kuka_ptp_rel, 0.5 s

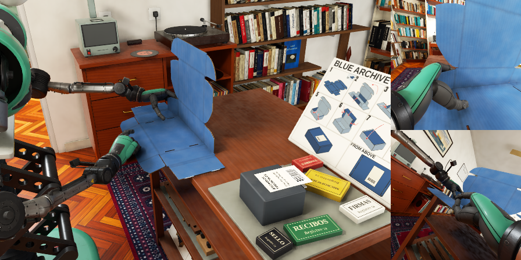R joints -2 36 -38 110 10 12 12, 403 -3 703, 52 58 -63, 47 42 78, 0, tips 33 78 94, 29 110 122, 5 40 64, -10 38 58, -22 37 54. L joints 25 37 -30 94 69 -14 15, 605 115 761, 32 -73 -60, -92 -9 -38, 77, tips 19 -1 124, 20 -93 126, 4 -92 125, -13 -93 121, -27 -94 107. Torso joints 181. Base. Camera 188 -1024 1298, 37 81 -46, 91 -42 -2

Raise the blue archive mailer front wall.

R: PTP_REL {A1 2.61, A2 -14.70, A3 -2.76, A4 -23.76, A5 -2.90, A6 24.04, A7 -6.55}
L: PTP_REL {A1 -0.02, A2 0.14, A3 -0.04, A4 0.07, A5 0.29, A6 0.10, A7 -0.17}
L: GRIP(75.7)
L: SET_thumb({thumb_x -4.5, thumb_y -0.6, thumb_z -1.5})
L: SET_index({index_x 1.1, index_y 0.2, index_z -0.4})
